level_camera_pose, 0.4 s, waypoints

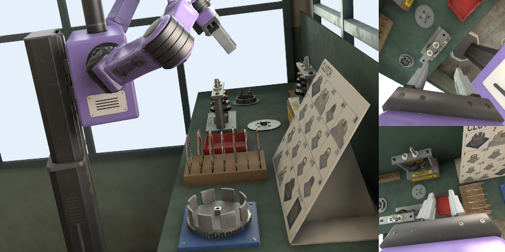R 85 216 1347, 53 85 -5, -9 0 -100, 34. L 2 206 1611, 0 100 1, -91 0 -42, 64. Base. Camera 1341, -4 30 95, 99 13 0
R521554587553585495491500400034 L501551653500600501409500458064 B500500500

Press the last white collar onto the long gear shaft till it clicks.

done
